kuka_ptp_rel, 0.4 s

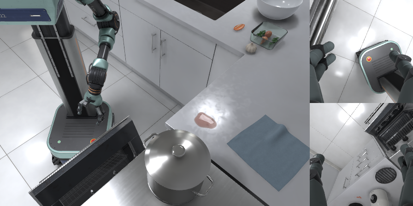R joints 102 -23 14 5 -115 -66, 628 7 1281, 0 0 -100, 0 100 0, 126, tips 0 -75 146, 12 74 147, -12 74 147. L joints -34 12 117 -154 63 -112, 299 218 756, 30 -28 -91, -41 -90 14, 95, tips 0 59 146, 12 -54 147, -12 -54 147. Torso joints 770. Camera 1037 538 1780, -63 0 -78, 0 100 0

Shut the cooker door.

R: PTP_REL {A1 -0.12, A2 -0.02, A3 0.21, A4 -0.05, A5 -0.10, A6 0.02}
L: PTP_REL {A1 6.02, A2 -2.30, A3 -16.27, A4 0.87, A5 -7.95, A6 -7.03}
L: GRIP(75.9)
L: SET_thumb({thumb_x 0.0, thumb_y -9.0, thumb_z 0.2})
L: SET_index({index_x 0.0, index_y 6.1, index_z 0.0})
L: SET_middle({middle_x 0.0, middle_y 6.1, middle_z 0.0})
